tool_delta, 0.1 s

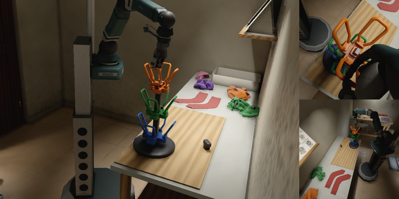R 47 386 1289, -33 82 -47, 35 57 74, 0, tips 18 35 107, 20 54 108, 7 45 63. Base. Camera 1727, 3 39 92, 100 -7 0

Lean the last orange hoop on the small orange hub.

R499502503500500500500t501506498i500493495m500500500 B500500500
